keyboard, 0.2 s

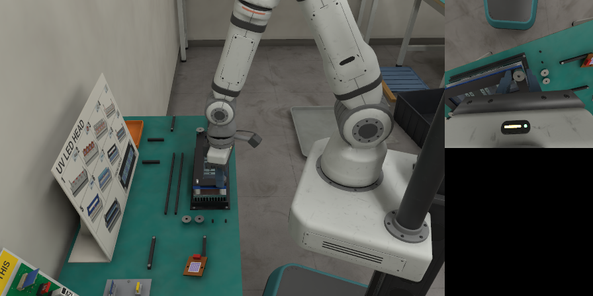R -7 701 776, 0 100 0, -22 0 -97, 32. Base. Camera 1600, 0 61 79, 100 1 0

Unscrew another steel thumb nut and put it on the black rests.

> e26
